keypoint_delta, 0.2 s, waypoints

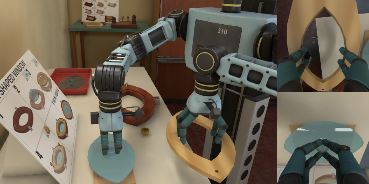R -66 447 599, 0 100 0, 19 0 -98, 0, tips 19 -7 130, 19 5 130, -19 5 130, -19 -7 131. L 179 386 589, 0 100 0, -100 0 -7, 80, tips 19 49 131, 19 -47 131, -19 -47 131, -19 49 132. Base. Camera 493, 1 40 92, 100 -3 0

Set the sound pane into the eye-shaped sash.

R500460500499500504501500496t500504499i500488494m500488493r500514493 L500499501469501496532500502t502534487i500454480m500455481r500544480 B500500500
